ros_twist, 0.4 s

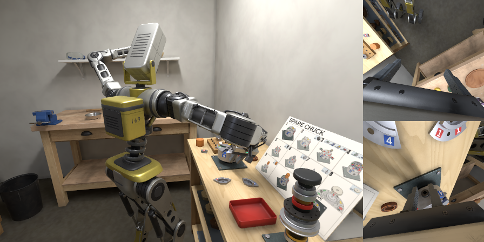R 280 -377 55, 20 52 -83, -69 67 26, 27. L 332 316 410, 0 0 -100, 0 100 0, 110. Base. Camera -528 -703 509, 74 61 -28, 63 -78 -3

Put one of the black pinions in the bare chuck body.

right_twist: {linear: {x: -0.005, y: -0.003, z: -0.001}, angular: {x: 0.00, y: 0.00, z: 0.00}}
right_gripper: {position: 0.027}
left_twist: {linear: {x: 0.000, y: 0.000, z: 0.000}, angular: {x: 0.00, y: 0.00, z: 0.00}}
left_gripper: {position: 0.110}
cmd_vel: {linear: {x: 0.000, y: 0.000}, angular: {z: 0.000}}
